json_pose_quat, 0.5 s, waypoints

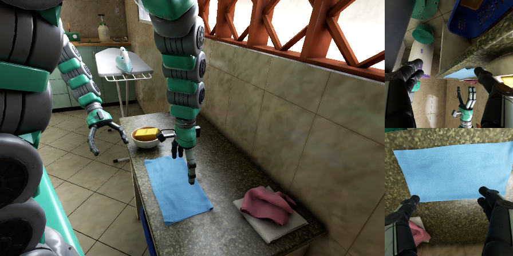R 481 -108 85, 0 0 -100, 36 93 0, 115, tips 0 -67 145, 12 65 147, -12 65 146. L 372 195 50, 1 -72 -70, 100 1 0, 99, tips 0 59 146, 12 -57 147, -12 -58 147. Camera 130 -509 511, 60 64 -48, 74 -67 4
{"right": {"position": [0.481, -0.108, 0.085], "rotation": [0.002, -0.181, -0.984, 0.001], "gripper": 0.115, "thumb": [0.000, -0.067, 0.145], "index": [0.012, 0.065, 0.147], "middle": [-0.012, 0.065, 0.146]}, "left": {"position": [0.372, 0.195, 0.050], "rotation": [0.278, 0.649, 0.653, -0.274], "gripper": 0.099, "thumb": [0.000, 0.059, 0.146], "index": [0.012, -0.057, 0.147], "middle": [-0.012, -0.058, 0.147]}}

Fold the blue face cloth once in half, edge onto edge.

{"right": {"position": [0.500, -0.087, 0.049], "rotation": [0.000, -0.165, -0.986, -0.004], "thumb": [0.000, -0.067, 0.146], "middle": [-0.012, 0.066, 0.147]}, "left": {"rotation": [0.276, 0.650, 0.653, -0.274], "gripper": 0.100, "index": [0.012, -0.058, 0.147]}}
